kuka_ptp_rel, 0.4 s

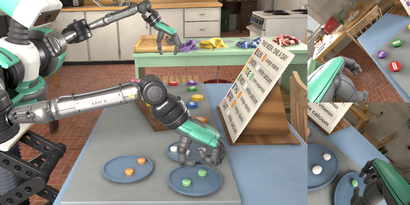R joints 104 67 -79 77 84 -61 5, 661 -423 37, 0 0 -100, 100 10 0, 16, tips 17 25 107, 17 69 108, 6 43 74, -10 40 66, -21 39 59. L joints 130 76 -95 91 90 -72 10, 591 423 134, -1 0 -100, -100 9 1, 47, tips 15 -16 125, 24 -78 125, 6 -78 126, -10 -40 66, -22 -39 60. Torso joints 129. Base. Camera 592 -1100 434, -5 94 -33, 100 4 -3

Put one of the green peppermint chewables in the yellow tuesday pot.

R: PTP_REL {A1 -0.14, A2 -0.09, A3 -0.02, A4 -0.23, A5 0.05, A6 0.17, A7 -0.15}
R: GRIP(15.7)
L: PTP_REL {A1 0.00, A2 -0.05, A3 -0.01, A4 0.00, A5 -0.03, A6 -0.01, A7 0.05}
L: GRIP(46.9)
